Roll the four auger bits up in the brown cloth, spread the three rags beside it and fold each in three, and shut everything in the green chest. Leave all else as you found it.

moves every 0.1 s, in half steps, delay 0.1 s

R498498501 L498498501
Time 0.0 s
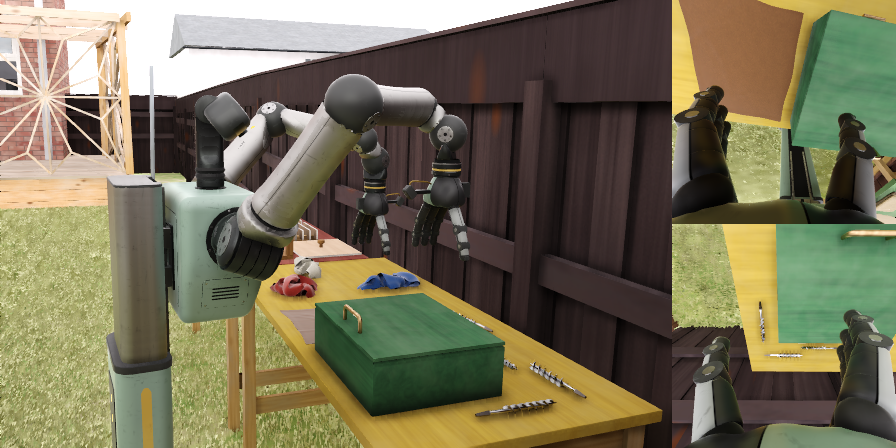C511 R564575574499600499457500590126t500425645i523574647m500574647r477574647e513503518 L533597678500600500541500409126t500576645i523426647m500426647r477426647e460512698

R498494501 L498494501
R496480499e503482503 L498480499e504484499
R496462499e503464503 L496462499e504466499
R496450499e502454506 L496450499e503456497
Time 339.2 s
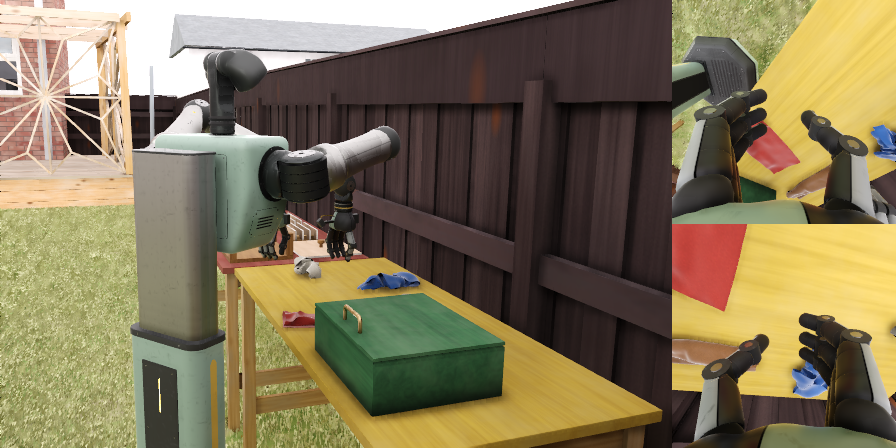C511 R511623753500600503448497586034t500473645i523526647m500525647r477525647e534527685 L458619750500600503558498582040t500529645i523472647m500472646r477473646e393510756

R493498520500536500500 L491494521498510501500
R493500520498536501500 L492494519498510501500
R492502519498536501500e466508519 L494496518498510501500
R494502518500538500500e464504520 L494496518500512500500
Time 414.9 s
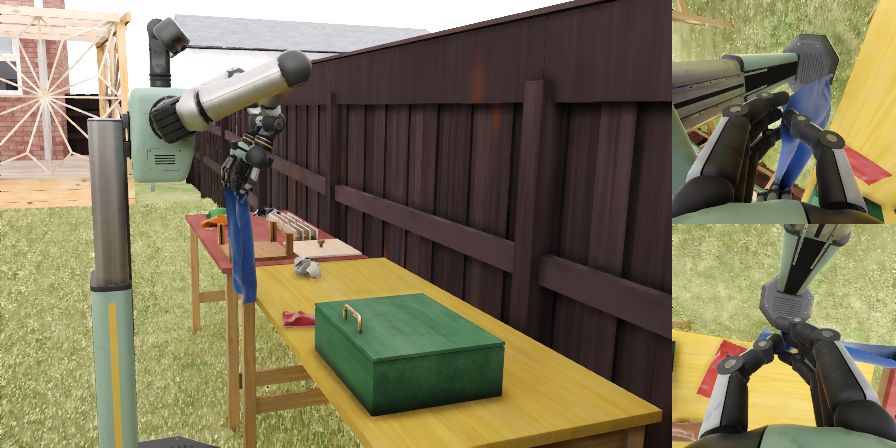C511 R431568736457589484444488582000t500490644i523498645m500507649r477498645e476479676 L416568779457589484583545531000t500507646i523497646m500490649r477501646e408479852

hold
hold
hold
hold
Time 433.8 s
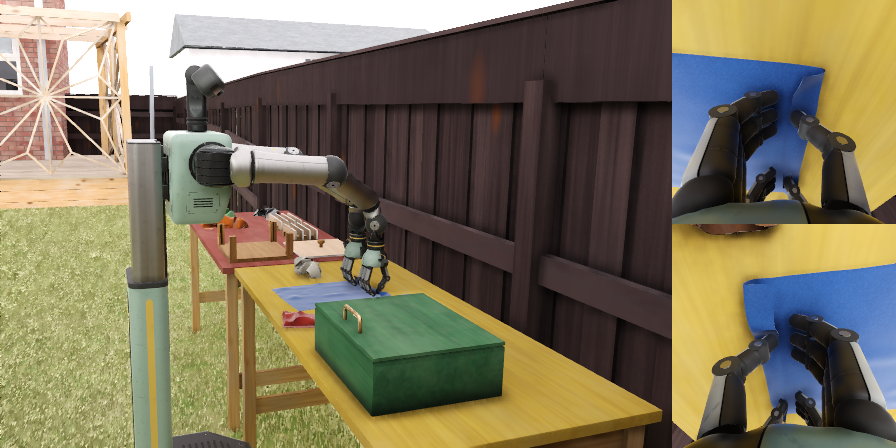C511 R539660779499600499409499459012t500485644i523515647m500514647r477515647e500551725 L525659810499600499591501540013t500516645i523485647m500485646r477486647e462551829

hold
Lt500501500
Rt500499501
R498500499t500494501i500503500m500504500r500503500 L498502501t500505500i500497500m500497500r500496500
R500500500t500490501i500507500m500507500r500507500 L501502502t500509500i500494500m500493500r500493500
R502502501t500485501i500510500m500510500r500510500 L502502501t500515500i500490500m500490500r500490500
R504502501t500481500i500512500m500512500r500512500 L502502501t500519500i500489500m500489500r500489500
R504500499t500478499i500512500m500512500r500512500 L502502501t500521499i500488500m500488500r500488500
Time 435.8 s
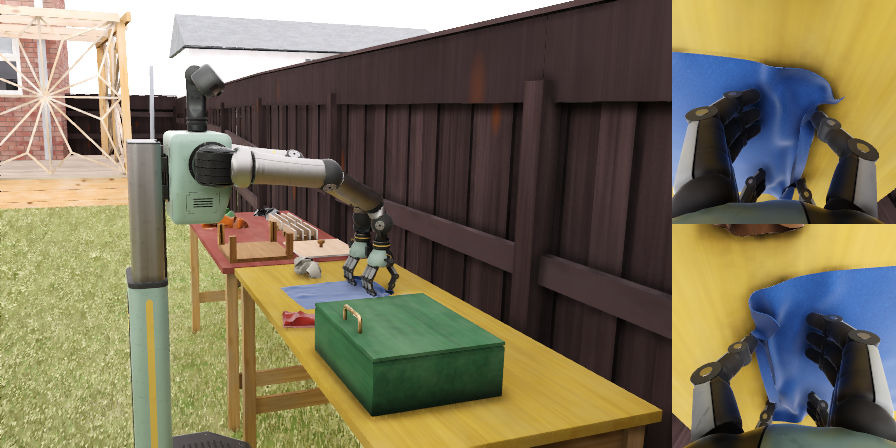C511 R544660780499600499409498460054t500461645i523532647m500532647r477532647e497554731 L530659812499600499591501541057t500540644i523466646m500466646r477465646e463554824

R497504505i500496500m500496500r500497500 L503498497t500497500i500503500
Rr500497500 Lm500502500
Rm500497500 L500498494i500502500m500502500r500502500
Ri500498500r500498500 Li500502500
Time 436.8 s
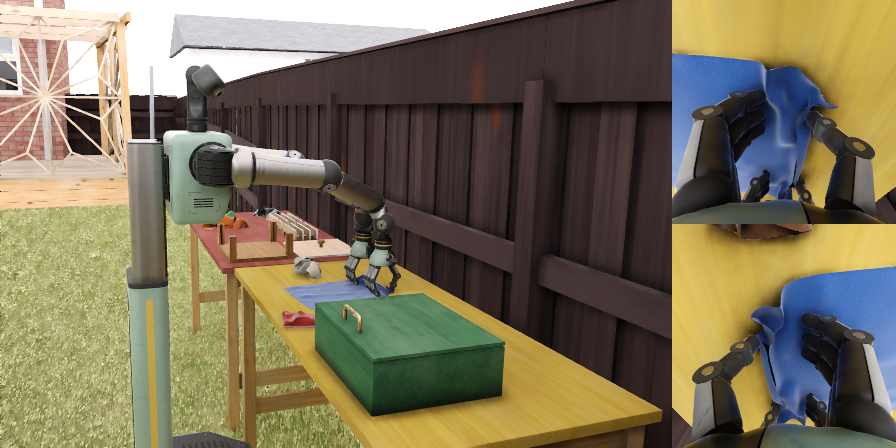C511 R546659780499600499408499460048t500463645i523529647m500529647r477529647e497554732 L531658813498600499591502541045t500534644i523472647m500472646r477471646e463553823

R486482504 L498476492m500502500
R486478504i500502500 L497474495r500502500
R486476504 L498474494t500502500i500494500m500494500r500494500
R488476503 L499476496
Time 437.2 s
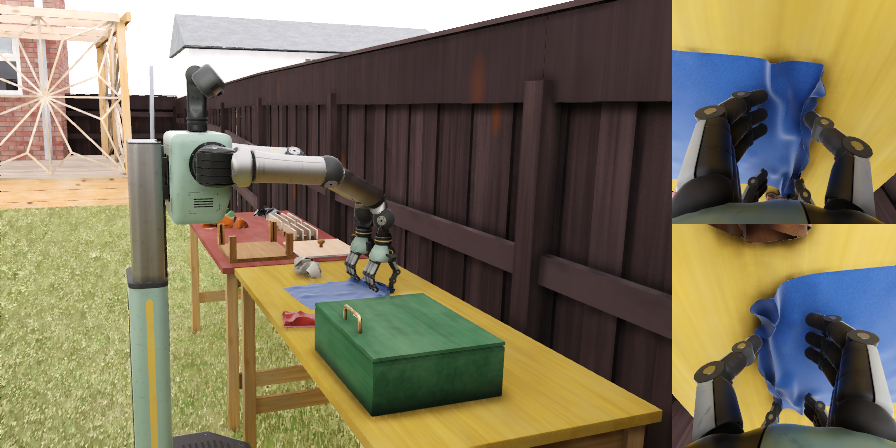C511 R546655780499600499408499460050t500465645i523533647m500533647r477532647e498551730 L531654813499600499591502540043t500533644i523473646m500473646r477472646e463550824

R487484505 L497484497
Lt500501501
hold
R498498499500500500500 L496498499
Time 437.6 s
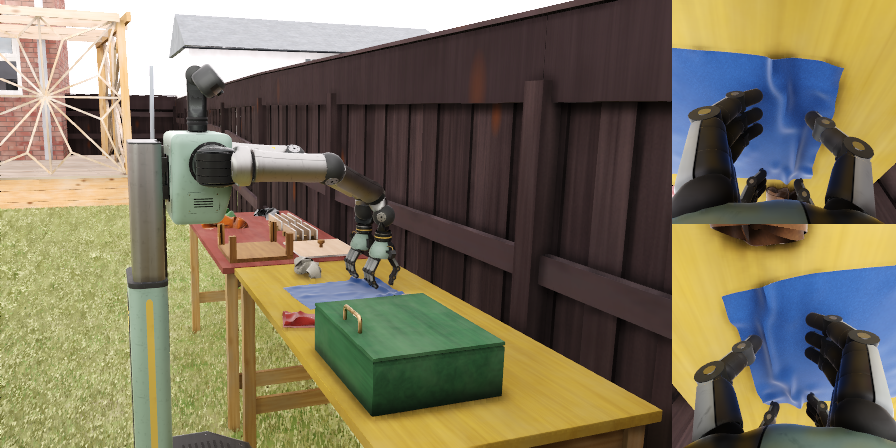C511 R545653780499600499408499460050t500465645i523533647m500533647r477533647e498549730 L531652813498600499591502540050t500535645i523468646m500467646r477467646e463549825

hold
R495498497
R490492494t500503500i500497500m500497500r500497500 L491492498t500497500i500503500m500503500r500503500
R482480486t500505500i500495500m500495500r500495500 L479482497t500495500i500505500m500505500r500504500
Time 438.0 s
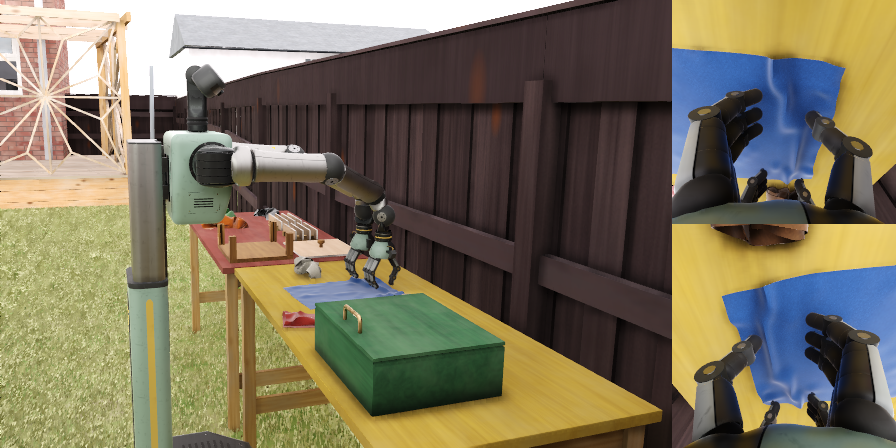C511 R545652780499600499409499460049t500465645i523532647m500532647r477532647e499549729 L530652812498600499591502540050t500534645i523468647m500467646r477467646e463548826

R476470479i500495500m500495500 L468472496t500495500r500504500
R472468480t500505500i500495500m500495500r500495500 L465468495t500495500i500505500m500505500r500504500
R470470481t500505500 L463472493t500496500m500504500r500504500
R467472478t500503500r500498500 L459474492t500497499i500501500m500501500r500501500
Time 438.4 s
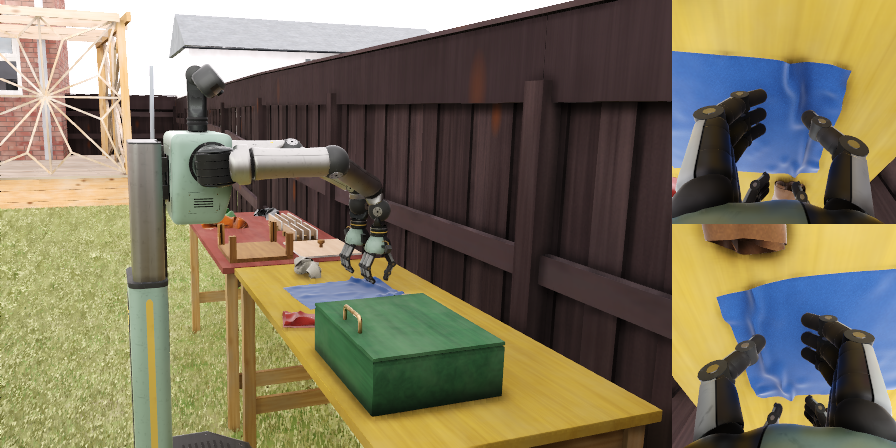C511 R540646776499600499409499460038t500470645i523527647m500527647r477527647e503542720 L524646811499600499591501540039t500529645i523473646m500473646r477472646e460542835

R462476473t500501500 L451478488t500499500i500501500
R451482469t500501500 L444480484t500499500
R441486466t500504499i500498499m500498499r500498499 L437486479t500496499i500502500m500502500r500502500
R435488463501500502500t500501500i500499500m500499500r500499500 L430488477t500499500i500501500m500501500r500501500
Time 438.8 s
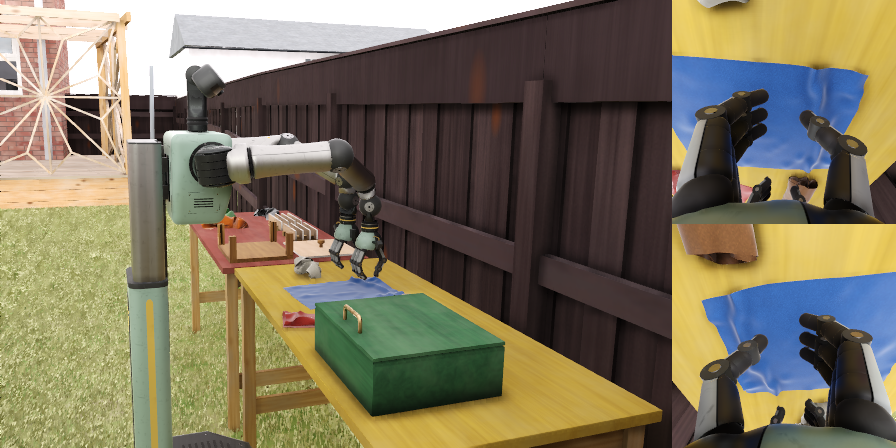C511 R530642770499600499408499460035t500472645i523526646m500526646r477526646e505537708 L512642808499600499591501540037t500527645i523474646m500473646r477472646e455538844

R435490463 L427490476t500499500m500500501r500500501
R433490464m500501500 L426492476t500501500m500501500r500501500
R430492462 L426492476m500501500
R432492462e501490465 L426490476t500501500r500502500e485492521
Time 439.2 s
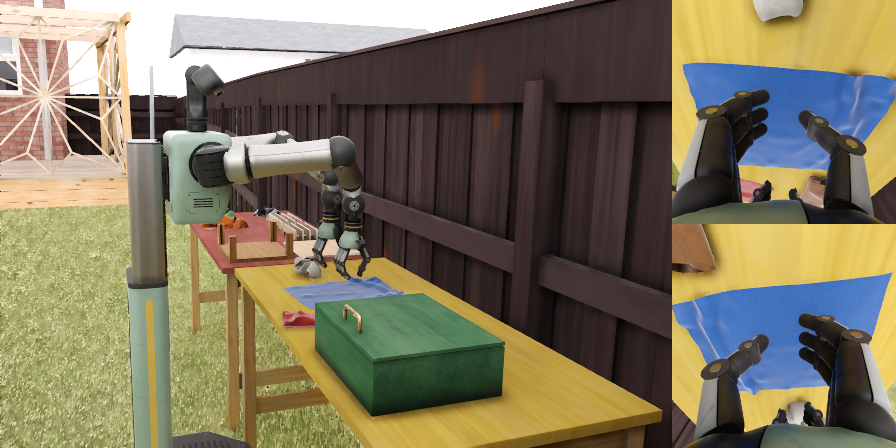C511 R516640762499600500409499460035t500473645i523525647m500525646r477525646e507535697 L497640803499600499591501541035t500527645i523475646m500474647r477473646e450537852

R432492462 L426490476e485490521
R432490462 L426490476e486496518
R433490464 L427492476e489500513
R433492464 L427492476e490498511
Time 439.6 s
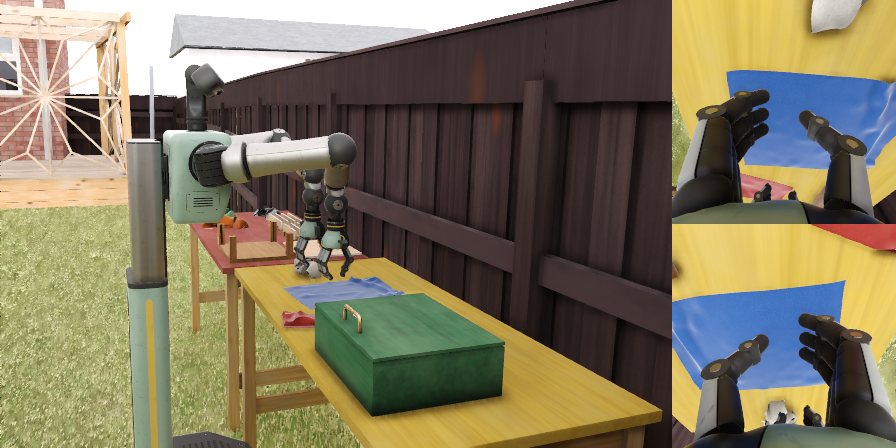C511 R501638754499600500409499460035t500473645i523525647m500526646r477525646e507533689 L481638798499600499591501541035t500527645i523475646m500475647r477475647e447536856

R432492462 L427490476
R432490462 L427490476
R445492471 L439492479
R471496485 L468496490
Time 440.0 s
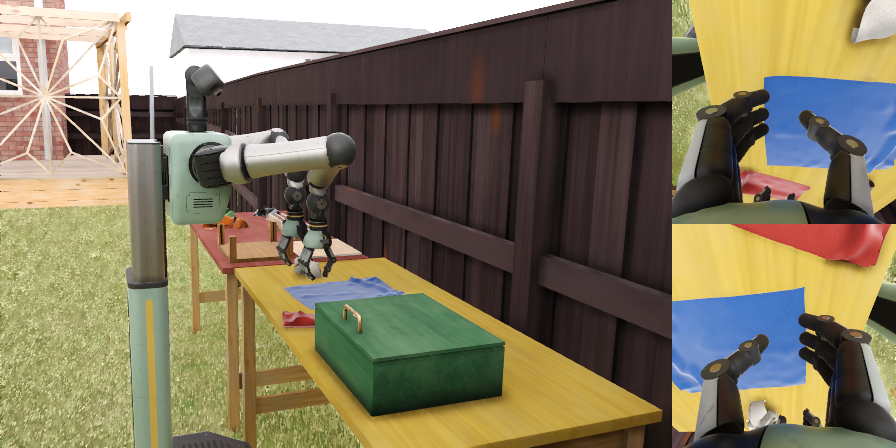C511 R488637747499600500409499460035t500473645i523525647m500526646r477525646e506533684 L466637793499600499591501541035t500527645i523475646m500475647r477475647e445535857

hold
hold
L498500501
hold
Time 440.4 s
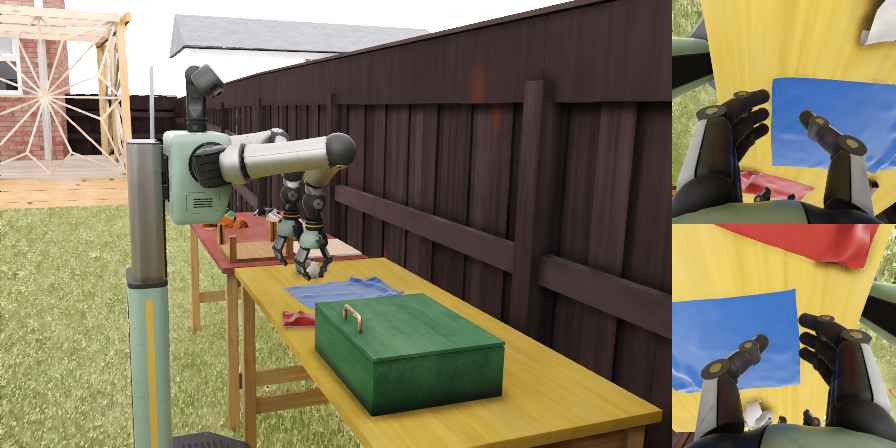C511 R487637746499600500409499460035t500473645i523525647m500526646r477525646e506533683 L466637793499600499591502541035t500527645i523475646m500475647r477475647e445535857

hold
B507500500
R498498501 B519500500
B530500500
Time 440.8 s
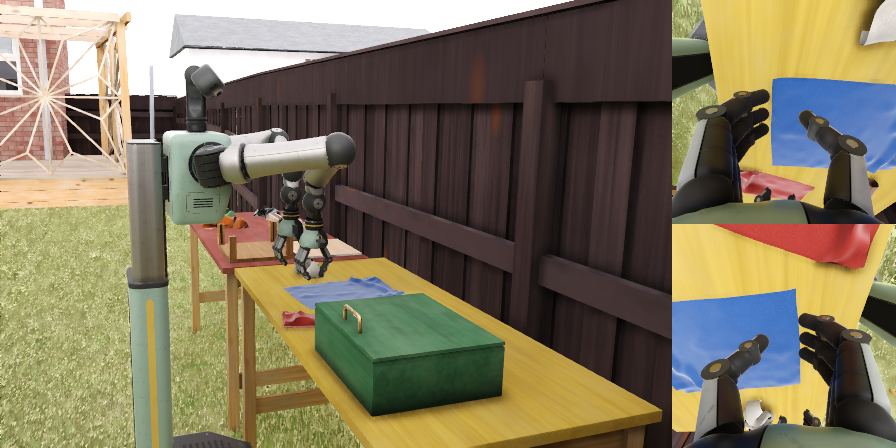C511 R489636747499600500409499460035t500473645i523525647m500526646r477525646e509533684 L467636794499600499591501541035t500527645i523475646m500475647r477475647e449535859

B533500500
B528500500
B518500500
hold
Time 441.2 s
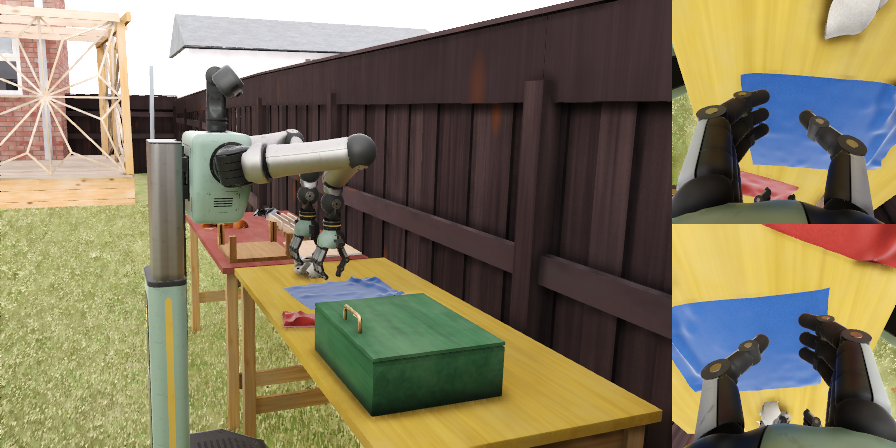C511 R503637752498600499409498460035t500473645i523525647m500526646r477525646e520533689 L481637799498600499591503541035t500527645i523475646m500475647r477475647e460535863

hold
hold
hold
hold
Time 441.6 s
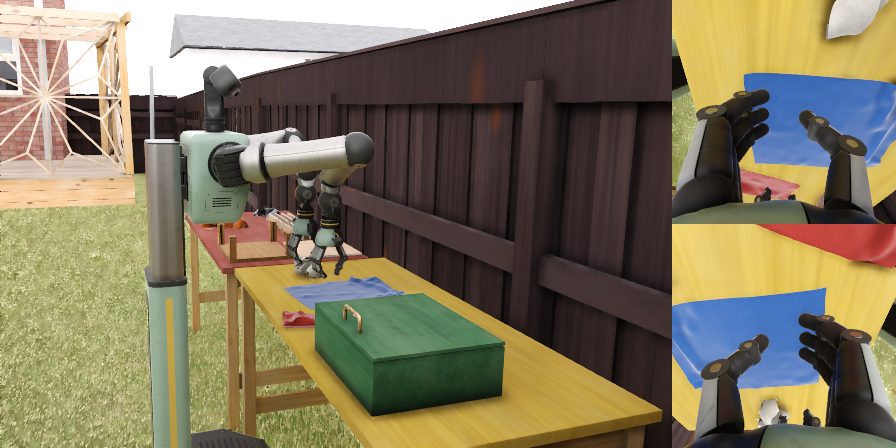C511 R500636751499600500409499460035t500473645i523525647m500526646r477525646e520533688 L478636798499600499591501540035t500527645i523475646m500475647r477475647e459535863

hold
hold
hold
hold
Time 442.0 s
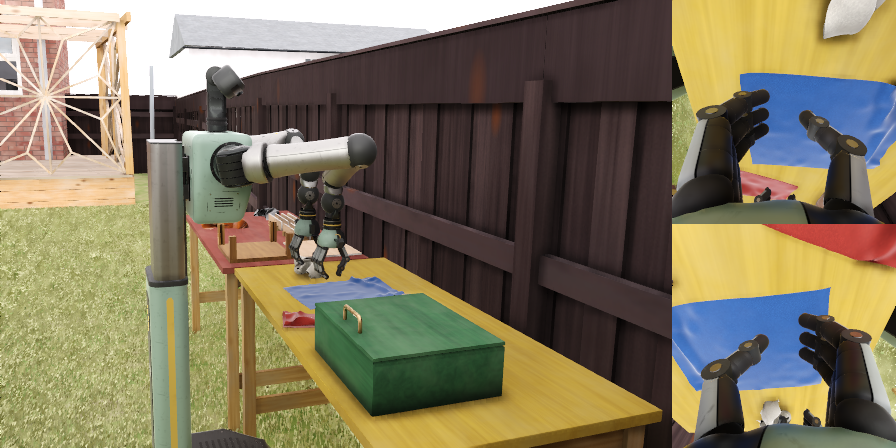C511 R501637751499600500409498460035t500473645i523525647m500526646r477525646e520533689 L480637798498600499591502541035t500527645i523475646m500475647r477475647e459535863

L498498499
R504508501i500501500r500501500 L505508503i500499500m500499500r500499500
R514522505 L512522505
R518530506500498500500 L517530508
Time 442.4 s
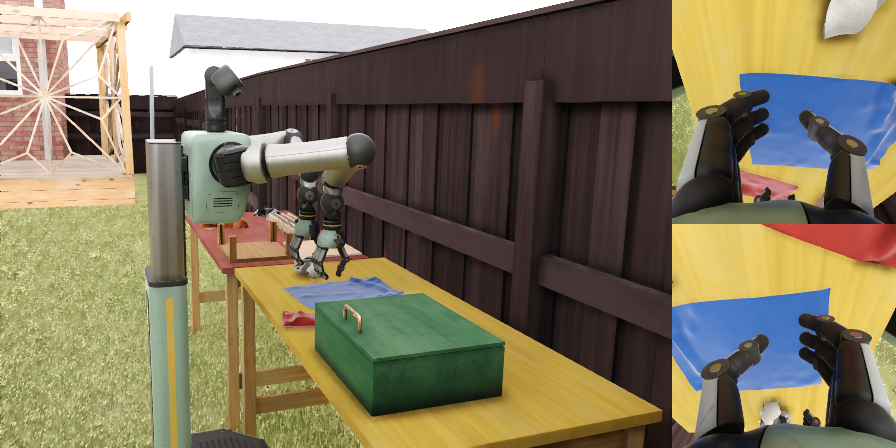C511 R503639752499600500409499460035t500473645i523526647m500526646r477525647e520534689 L481639799498600499591502541036t500527645i523475646m500474647r477474647e460537862

R518532506 L519532508500498500500
R520534505 L519534508
R520534505 L519534508
R518532506500498500500 L516532506
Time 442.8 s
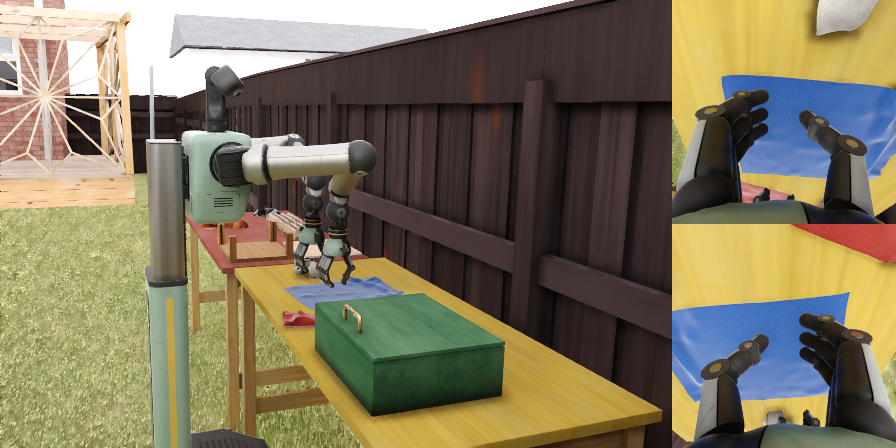C511 R507646753498600499409498459035t500473645i523526647m500526646r477526647e521539691 L485646801498600499591502541036t500527645i523474646m500474647r477474647e461542862

R516530504 L516530506
R511528503 L512528505499498498500
R507526502 L507526502
R502524501 L502522501
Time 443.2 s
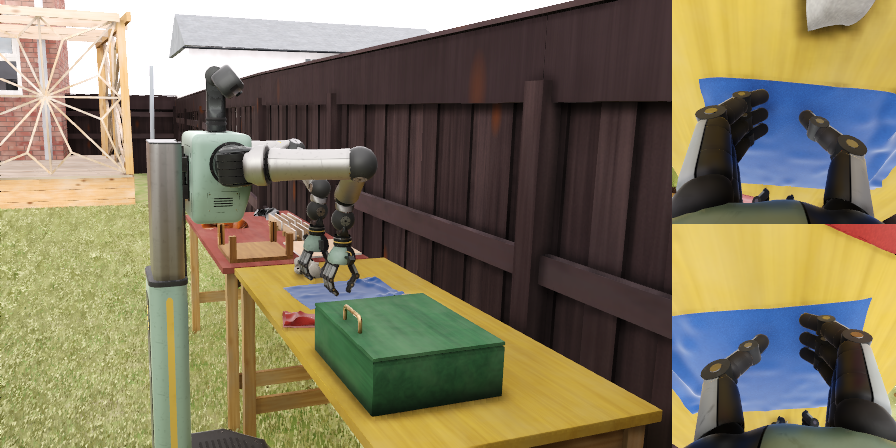C511 R510653754498600499409498458035t500473645i523526647m500526646r477526647e521543692 L488653802498600499591502542036t500527645i523474646m500474647r477474647e461546861

R500522500 L500520500
R499520498 L498518501
R498520499 L498518501
R498516501 L498514499
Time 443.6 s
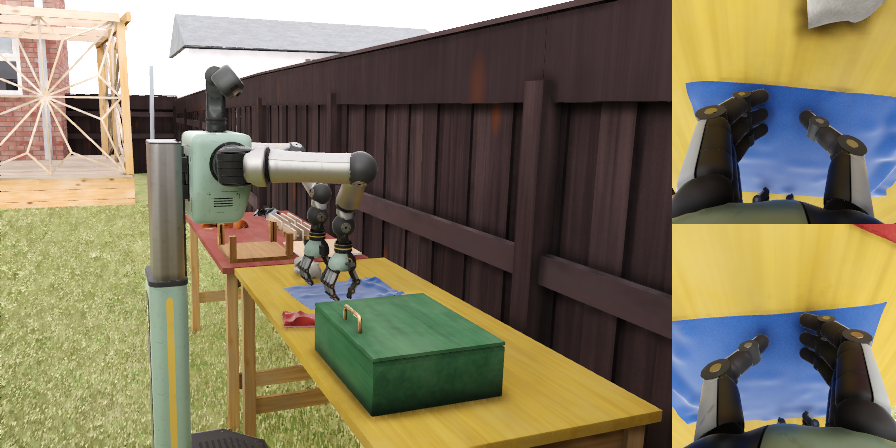C511 R511658754498600499409498458035t500473645i523526647m500526646r477526647e521547693 L489657802499600499591502542036t500527645i523474646m500474647r477474647e462549861

L498508499
hold
hold
hold
hold
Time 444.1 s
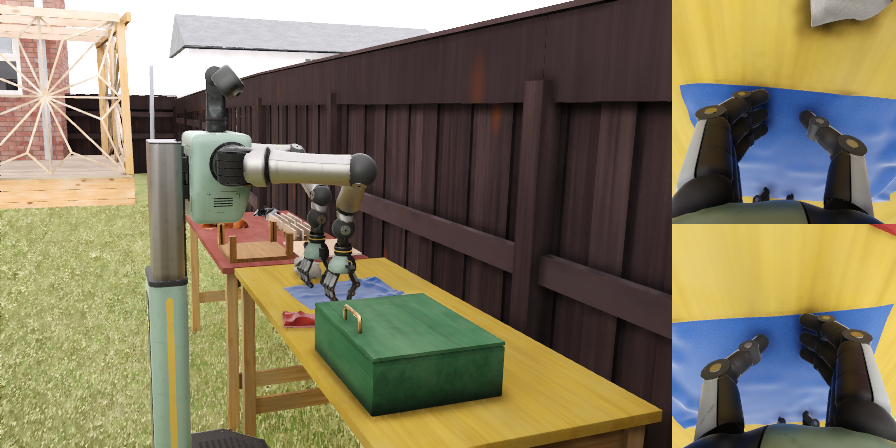C511 R511659754498600499409498458035t500473645i523526647m500526646r477526647e522547693 L489659802499600499591502542036t500527645i523474646m500474647r477474647e462550860

hold
R500498500 L500498500
hold
L500498500
R498500501
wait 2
L498500501
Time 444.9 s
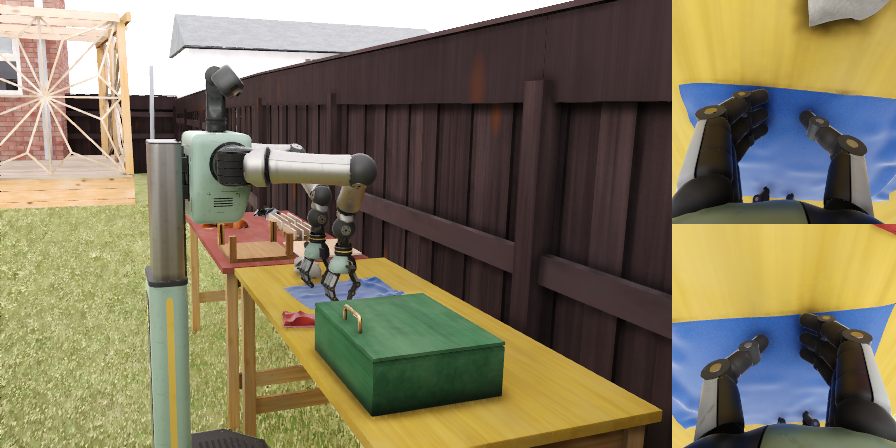C511 R511659754498600499409498458035t500473645i523526647m500526646r477526647e522547693 L489659802499600499591502542036t500527645i523474646m500474647r477474647e462550860

R498502499 L498502501
L498504501
R498502501
R498504501 L498504499
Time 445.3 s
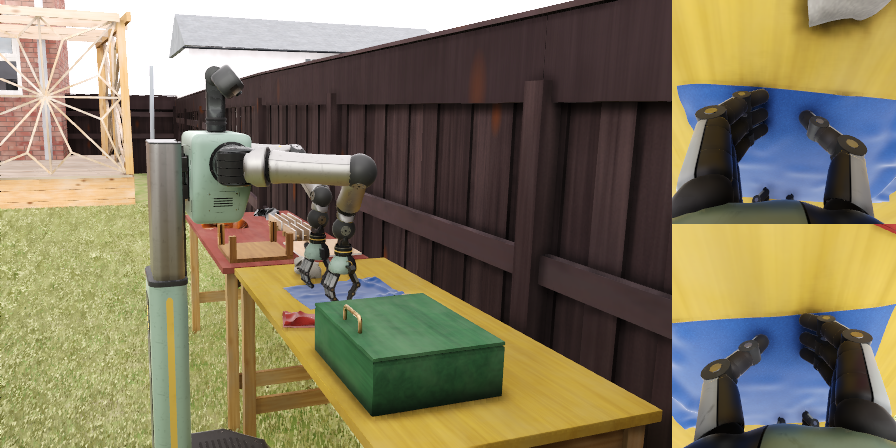C511 R511659754498600499409498458035t500473645i523526647m500526646r477526647e522548693 L489659802499600499591501542036t500527645i523474646m500474647r477474647e462550860

Lt500501500
Rt500499500
Rt500499501 Lt500501501
Rt500498501
hold
Rt500500501i500499500m500499500r500499500 Lt500500501i500501500m500502500r500502500
R498502501t500504500i500495500m500496500r500495500 L500502500t500496500i500505500m500505500r500505500
R500502500 L500502500501500502500t500495500
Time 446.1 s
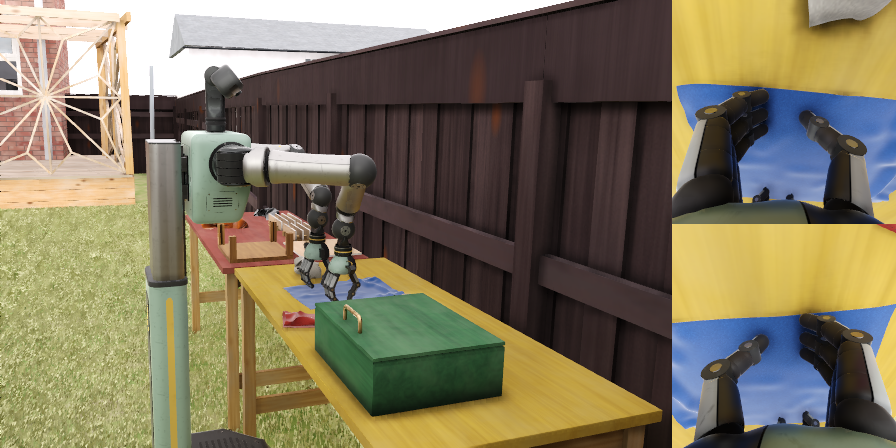C511 R511659754499600500409499458034t500473645i523526646m500525646r477526646e522548693 L489659802499600499591501542035t500527645i523475646m500474646r477475647e462550860

R500502500t500505500i500495500m500496500r500495500 L500502500t500495500m500505500r500505500
R500502500t500504500i500495500m500496500r500495500 L500502500t500495500i500505500m500505500r500505500
R500502500t500504500i500495500m500496500r500495500 L500504500t500495500m500505500r500505500
R500502500t500504500i500495500m500496500r500495500 L500502500t500495500i500504500m500505500r500505500
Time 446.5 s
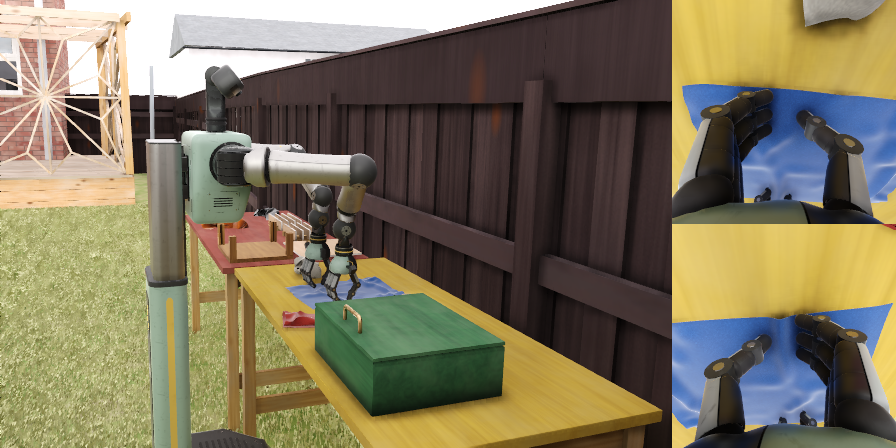C511 R512659755499600500409499458025t500478645i523520646m500521646r477520647e522548694 L490659802499600499591501542025t500523645i523480646m500480647r477480647e462550860

R500502500t500504500i500495500m500496500r500495500 L498502501t500495500i500505500m500505500r500505500
R500502500t500504500i500495500m500496500r500495500 L500502500t500495500m500505500r500505500
R502502499t500504500i500495500m500496500r500495500 L500504500t500495500i500505500m500505500r500505500
R502502499i500495500m500496500r500495500 L500504500t500495500i500505500m500505500r500505500
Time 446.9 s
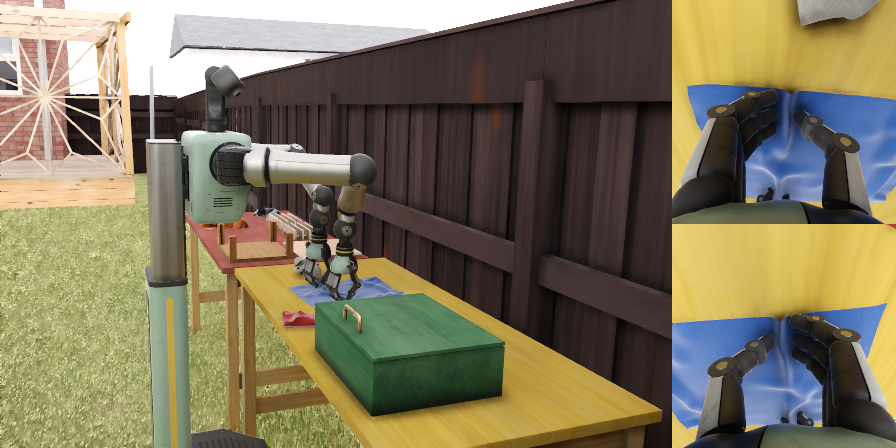C511 R512659755498600500409498458017t500482644i523514646m500516646r477514647e522548694 L491659803499600499591501542015t500519645i523485646m500486647r477486647e462550860

R502502501t500504500i500495500m500496500r500495500 L498502501t500495500i500505500m500505500r500505500
Ri500495500m500496500r500495500 L498502501t500495500i500505500m500505500r500505500
R502504499t500503500i500495500m500496500r500495500 L500504500t500495500i500505500m500505500r500505500
R502504499t500503500i500496500m500496500r500495500 L500502500t500495500i500505500m500505500r500505500
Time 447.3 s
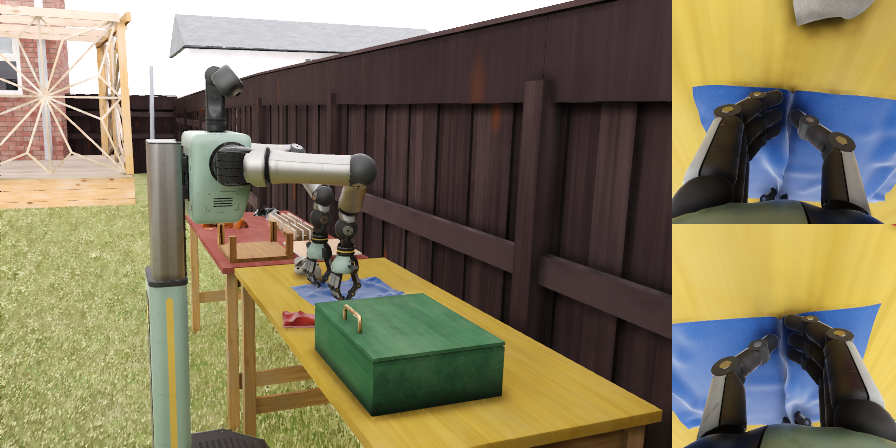C511 R513659755498600500409498458008t500485644i523509646m500511646r477508647e522548694 L491659803499600499591501542005t500514645i523491647m500492647r477491647e462550860

R502502499t500503501i500496500m500496500r500495500 L500502500t500495500i500505500m500505500r500505500
R502502499t500503501i500496500m500496500r500495500 Lt500495500i500505500m500505500r500505500
Rt500503500i500496500m500496500r500495500 L500504500t500494500i500505500m500501500r500505500
Rt500504500i500495500m500496500 Lt500497499i500501500m500503499r500501500
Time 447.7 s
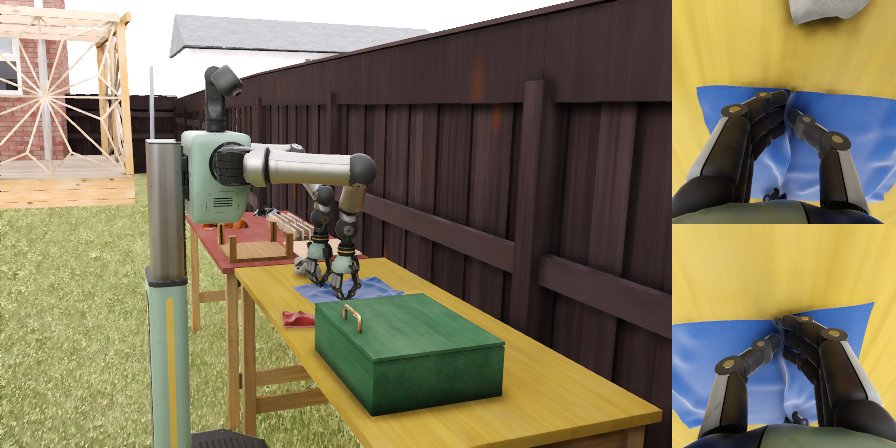C511 R514659756498600500409498458001t500489645i523504646m500507646r477503647e522548694 L492659803499600499591501542000t500512646i523496647m500494648r477497647e462550860

Rt500504500m500495500 L498504501t500493497i500502499m500506498r500503499
Rt500499500m500495500 Lt500490496i500504498m500509497r500504498
R498504499t500501500i500499500m500498500 L498502501t500490496
Rt500505498i500498499m500496498r500498499
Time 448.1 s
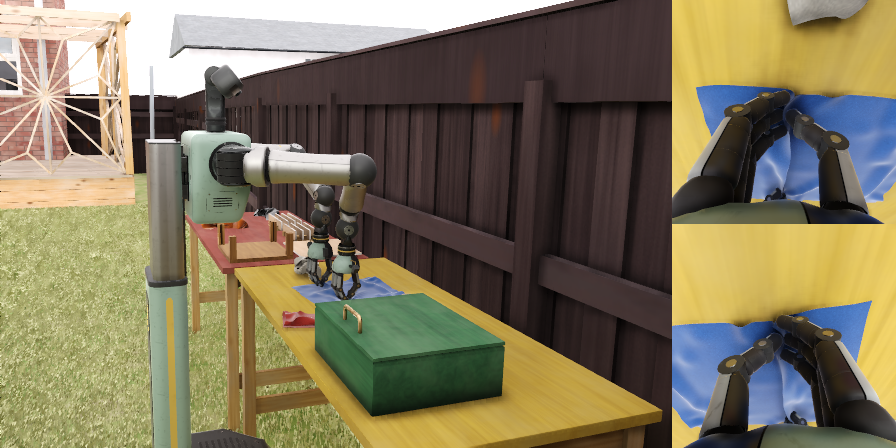C511 R514659756498600500409498458000t500488645i523500647m500506648r477500647e522548694 L492659803499600499591502542000t500510646i523499646m500493648r477500646e462550860

Rt500509496i500497498m500495497r500496498
R499502498
R498502499
Rt500508497m500494498
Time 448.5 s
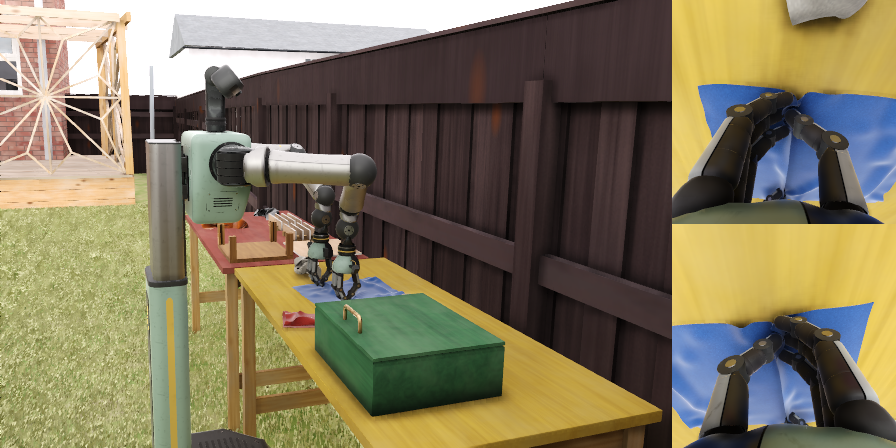C511 R514659756498600500409498458000t500490645i523498645m500507647r477498645e522548694 L492659803498600499591502542000t500510646i523501645m500493648r477501645e462550860

hold
hold
R507478502 L505478503
R517454508 L515456509
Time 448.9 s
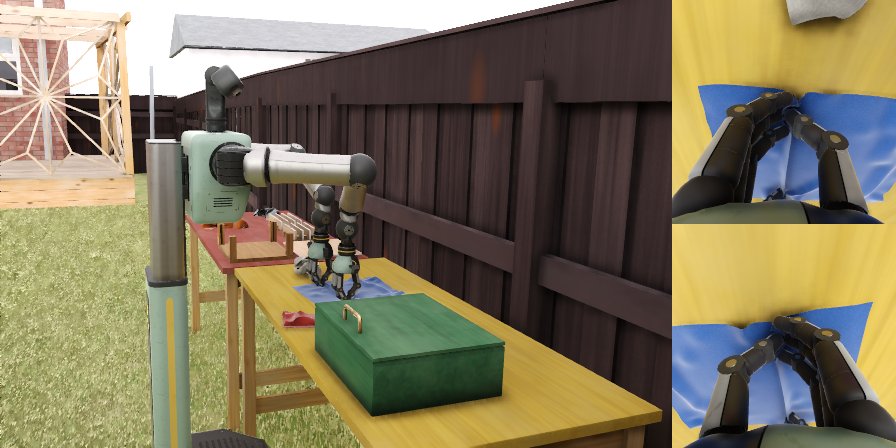C511 R514658756498600499409498458000t500490645i523498645m500507647r477497645e522547694 L492657803498600499591502542000t500509646i523501645m500493648r477501645e462549860

R521448511 L521450511
R521456511 L523458510
R526462514 L526462514499500502500
R531466515498500501500 L531466515
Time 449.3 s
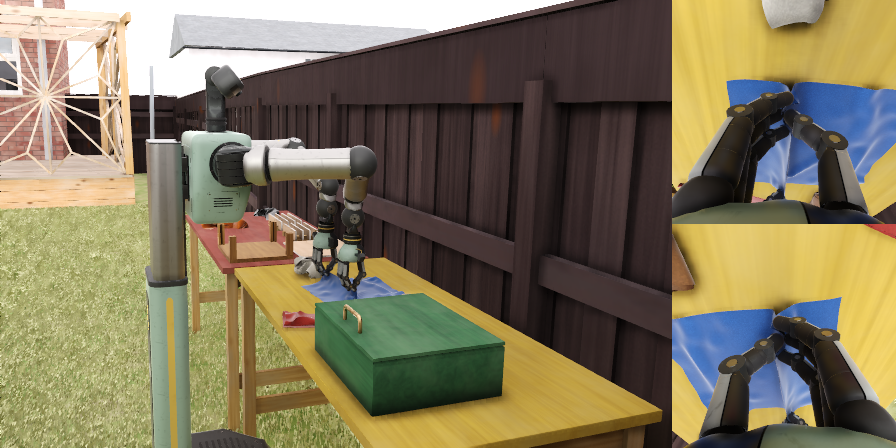C511 R520648759498600499409498458000t500491645i523498645m500508647r477497645e521541694 L498648806498600499591502542000t500509645i523501645m500492648r477502645e461543861

R531474517 L533474516
R533480516 L533482516
R533490516 L533490516
R535496516 L533496516
